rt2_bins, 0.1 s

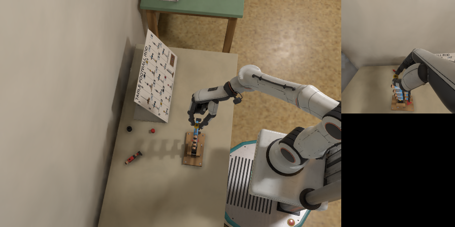R 462 -22 411, 10 64 -77, 99 -14 2, 3, tips 21 49 176, 22 85 178, 9 63 90, -15 60 80, -31 59 73. Base. Camera 404 454 1759, 12 -34 -93, -97 -25 -4

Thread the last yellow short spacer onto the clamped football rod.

0 128 128 127 128 128 128 255 129 127 128 128 129 129 128 128 128 128 128 128 128 128 127 128 128 128
